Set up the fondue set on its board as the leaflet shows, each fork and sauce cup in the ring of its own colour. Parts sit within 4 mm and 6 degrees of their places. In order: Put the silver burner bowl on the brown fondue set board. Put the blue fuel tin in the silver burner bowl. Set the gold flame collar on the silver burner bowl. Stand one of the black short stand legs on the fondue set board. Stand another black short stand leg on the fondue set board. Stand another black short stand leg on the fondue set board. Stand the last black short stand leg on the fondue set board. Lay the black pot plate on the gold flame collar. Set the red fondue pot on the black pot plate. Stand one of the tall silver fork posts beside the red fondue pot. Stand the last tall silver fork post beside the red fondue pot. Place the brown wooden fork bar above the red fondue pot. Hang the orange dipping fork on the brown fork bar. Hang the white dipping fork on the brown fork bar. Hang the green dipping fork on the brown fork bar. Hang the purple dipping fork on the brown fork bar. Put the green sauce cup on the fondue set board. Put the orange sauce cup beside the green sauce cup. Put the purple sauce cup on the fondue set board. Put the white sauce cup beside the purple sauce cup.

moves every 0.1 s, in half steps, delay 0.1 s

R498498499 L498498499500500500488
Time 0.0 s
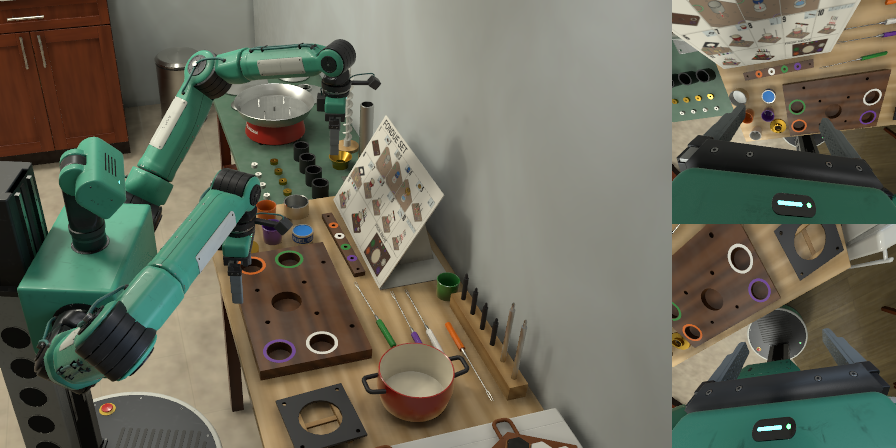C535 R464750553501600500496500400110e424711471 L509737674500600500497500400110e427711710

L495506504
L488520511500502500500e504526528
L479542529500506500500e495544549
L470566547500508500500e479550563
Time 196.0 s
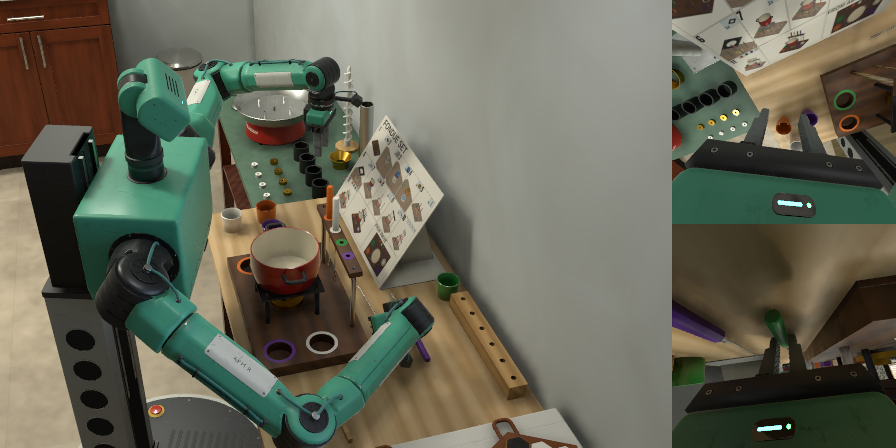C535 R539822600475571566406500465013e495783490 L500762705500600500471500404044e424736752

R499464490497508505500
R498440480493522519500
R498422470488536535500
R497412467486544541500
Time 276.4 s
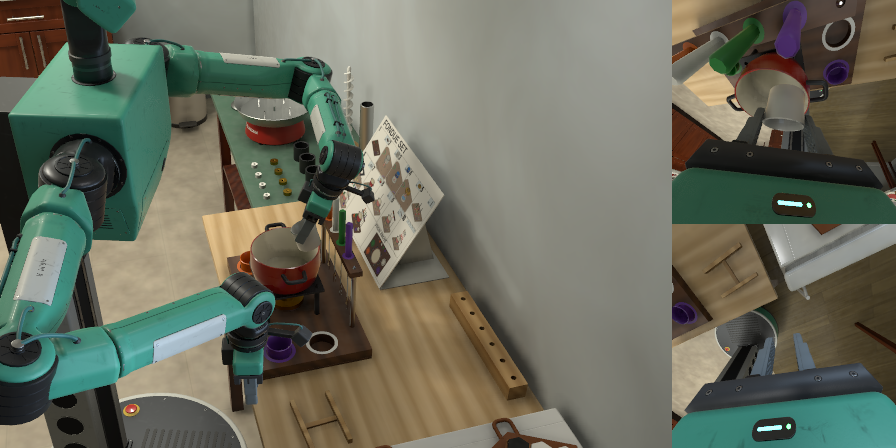C535 R474760487500600500505500400028e405685428 L493756602462592512481505402057e493704687

L546530423506544509500e531468364
L540544428507546511500e518480358
L531564439506548513500e506498359
L523580453506546513500e491524376
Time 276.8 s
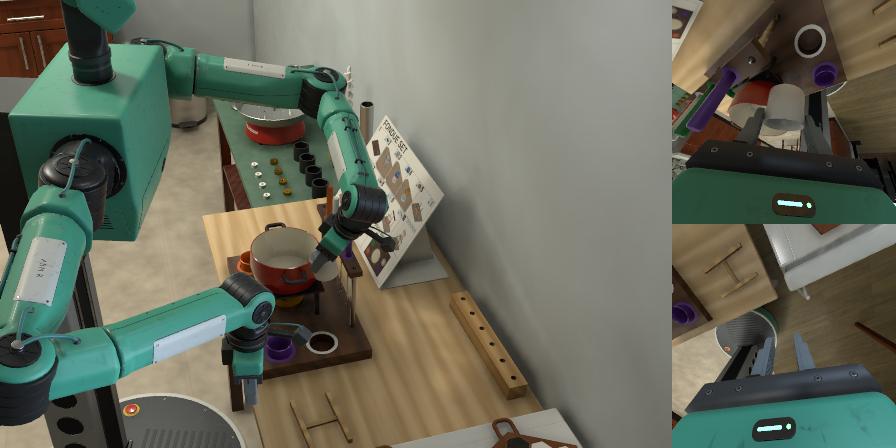C535 R474760487500600500505500400028e405685428 L503763584461587530449507414057e500698656

L510594473507542511500e480548400
L497600489505536510500e475558423
L488604504504532512500e472562442
L482600514504526509500e473562457
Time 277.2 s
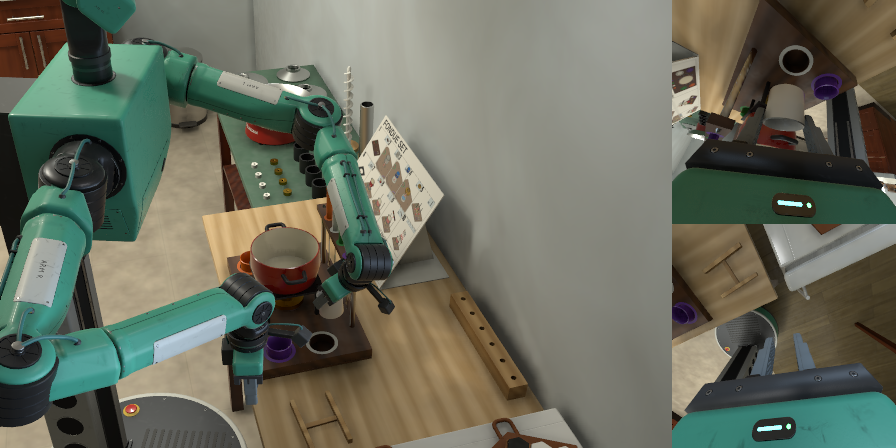C535 R474760487500600500505500400028e406685428 L506782576464581547424505435057e497705634

L480582516503518507500e476552471
L483562515501512506500e481538481
L489538510501508503500
L494520506
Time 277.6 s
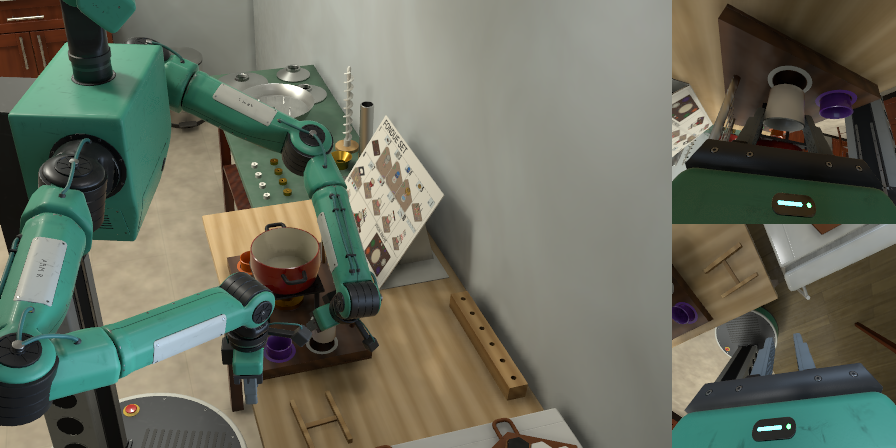C535 R474760487500600500505500400028e406685428 L503801579467577554415501447057e492716628

hold
hold
L499498502
hold
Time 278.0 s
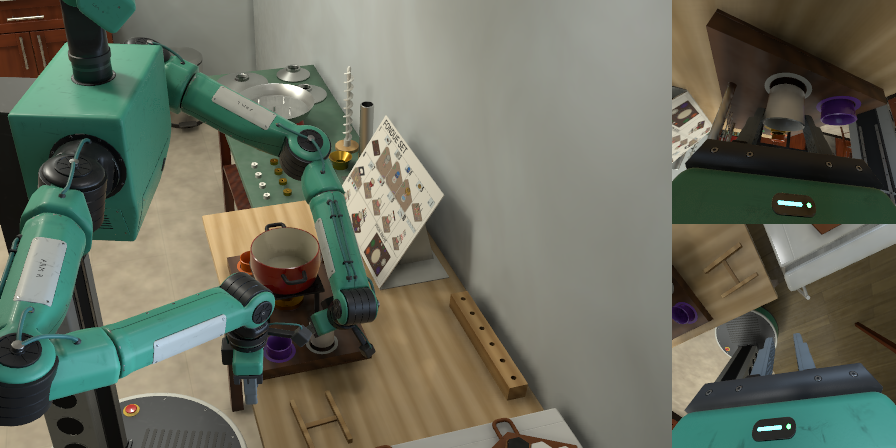C535 R474760487500600500505500400028e406685428 L503804579468577555414501448057e491718627

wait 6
L497496505
hold
hold
hold
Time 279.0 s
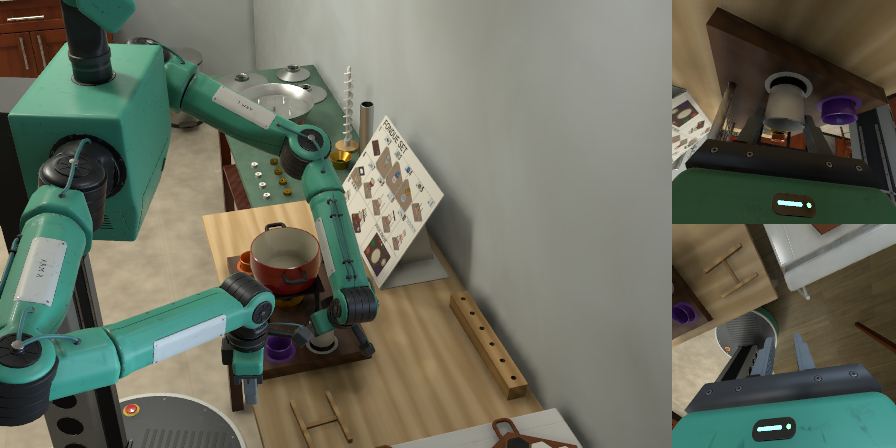C535 R474760487500600500505500400028e406685428 L502804580468577555414501448057e491718628

L499500502
L498506503
L498508503502500501500
L496508502
L496510502
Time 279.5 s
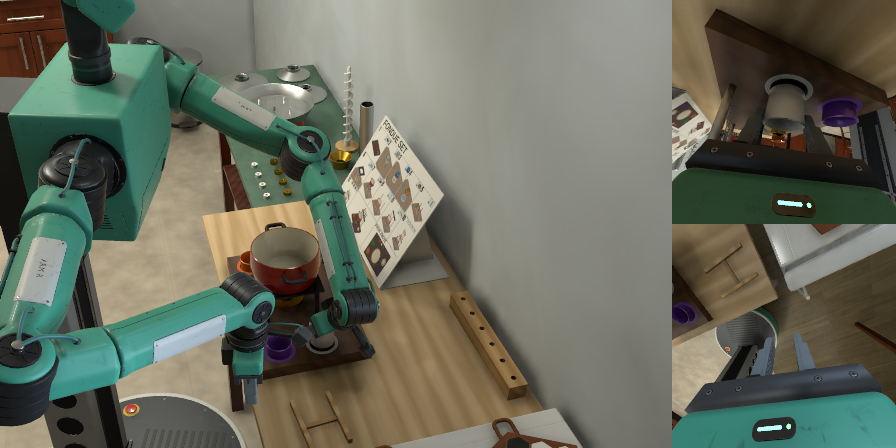C535 R474760487500600500505500400028e406685428 L503805580467577555414501448057e491719627

L497510501
L497510501
L498510503
L498508503
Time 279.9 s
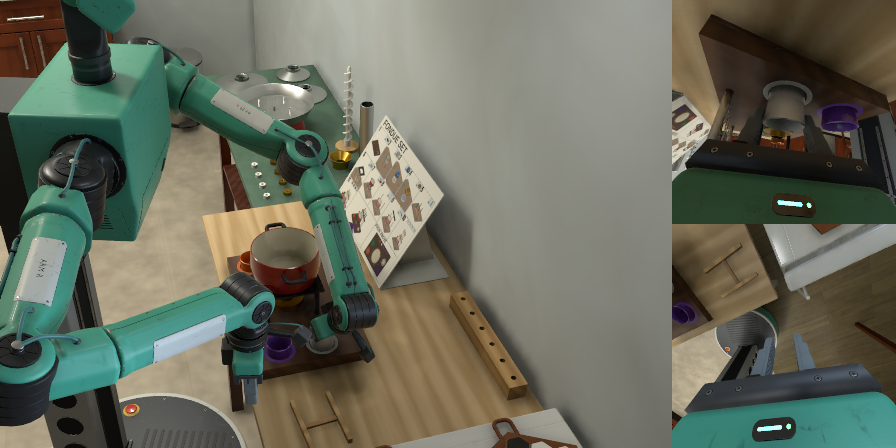C535 R474760487500600500505500400028e406685428 L502808580467577555414500448057e490721626

L498508503
L498510503
L498510503
L498510503
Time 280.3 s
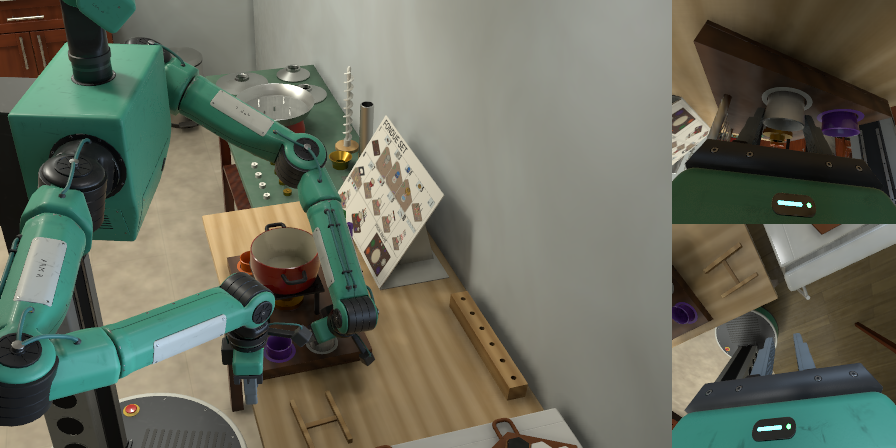C535 R474760487500600500505500400028e406685428 L502810580467577555414500448057e489722625

L498510503
L498510503
hold
L498498503
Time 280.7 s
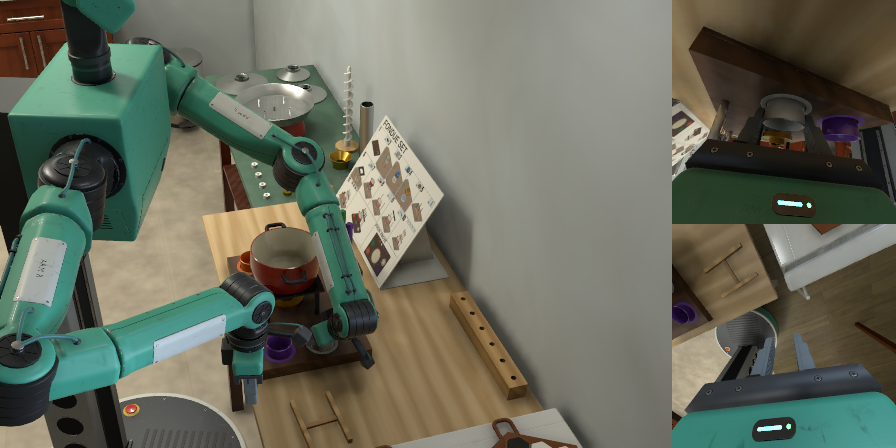C535 R474760487500600500505500400028e406685428 L502812580467576555414501448057e488723624

hold
hold
hold
hold
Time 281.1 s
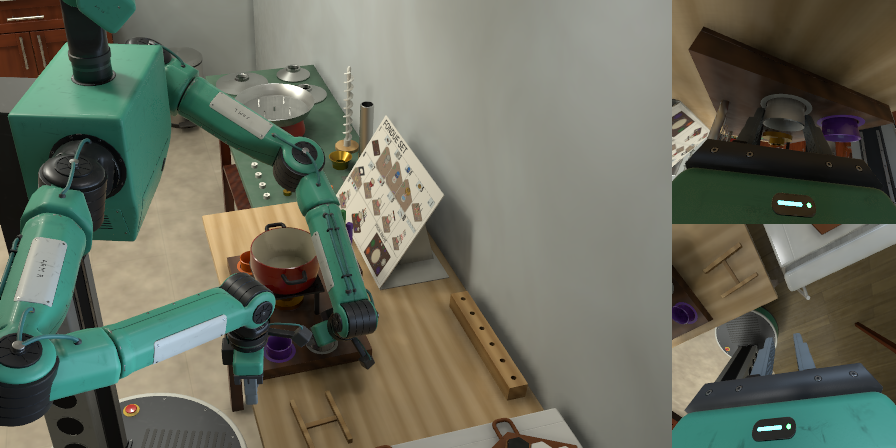C535 R474760487500600500505500400028e406685428 L502812580467577555414500448057e488723624

hold
L498498503500500500513
hold
hold
hold
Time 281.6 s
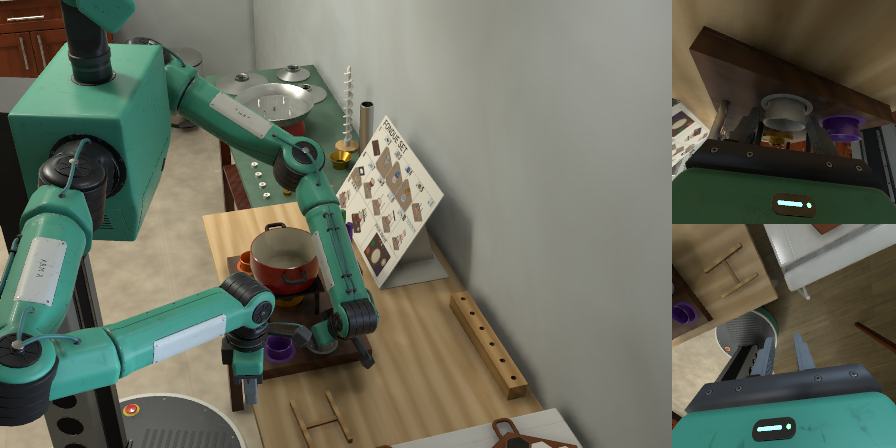C535 R474760487500600500505500400028e406685428 L502812580467577555414500448070e488723624

L497496501
L497484501
L497468501
L499442502
L499420502
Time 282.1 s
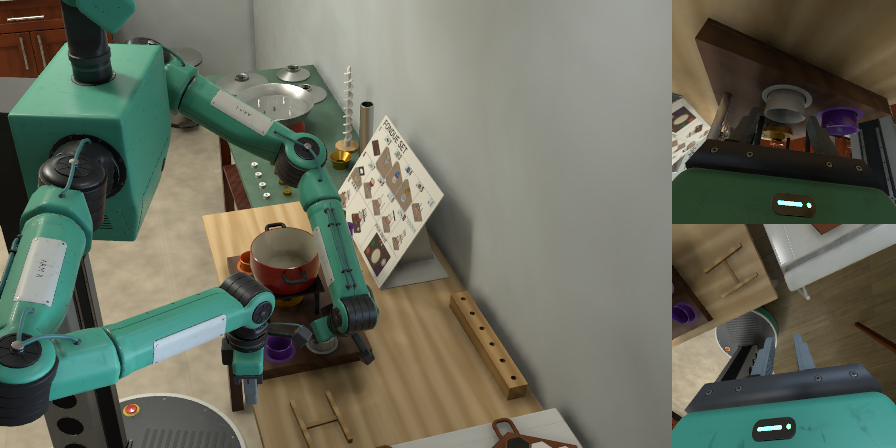C535 R474760487500600501505501400028e406685428 L502807580467577555414500448070e489722625

L500406500e526446519
L502402497
L509406486e518438495
L511420479e512438474
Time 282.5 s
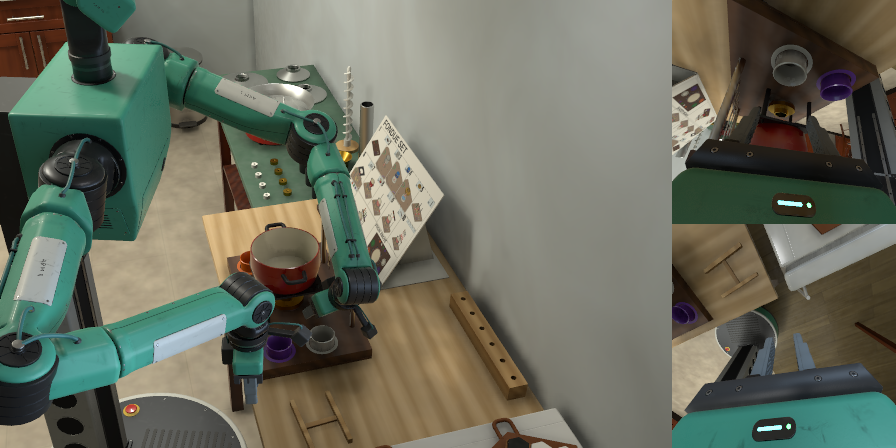C535 R474760487500600500505500400028e406685428 L503787579467577555414501448070e495711631

L513454475e500464467
L512486477
L507500488
hold
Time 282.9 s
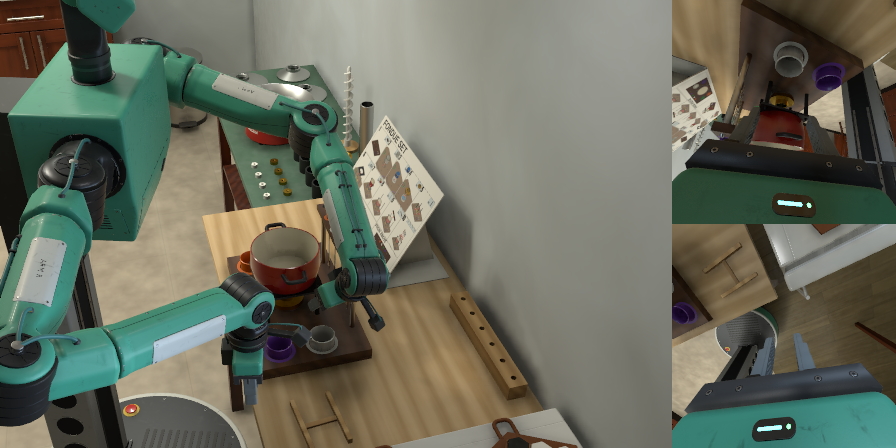C535 R474760487500600501505501400028e406685428 L506779573467576555414500448070e496702626

hold
hold
hold
hold
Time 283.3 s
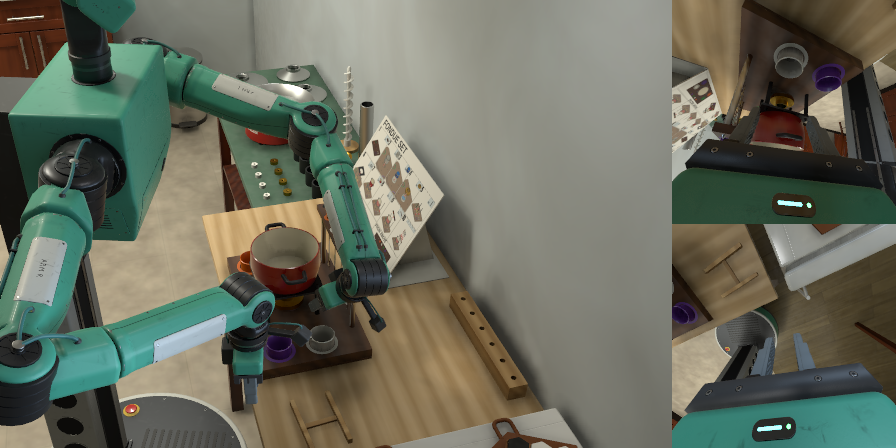C535 R474760487500600500505500400028e406685428 L506779573467577555414500448070e495703625

hold
hold
hold
hold
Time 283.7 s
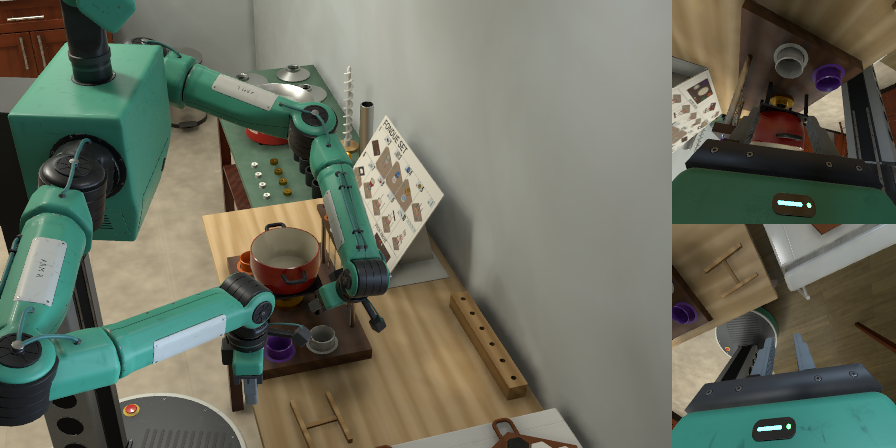C535 R474760487500600500505500400028e406685428 L506779573467577555414500448070e495703625

hold
hold
hold
hold
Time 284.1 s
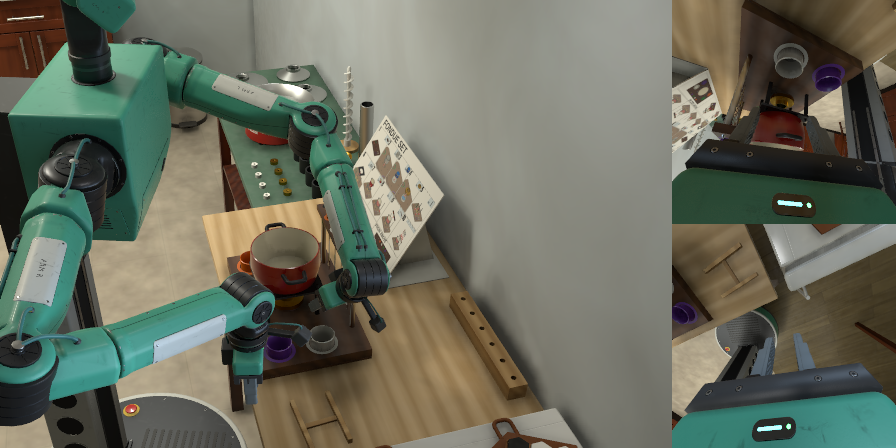C535 R474760487500600500505500400028e406685428 L506779573467577555414500448070e495703625

done
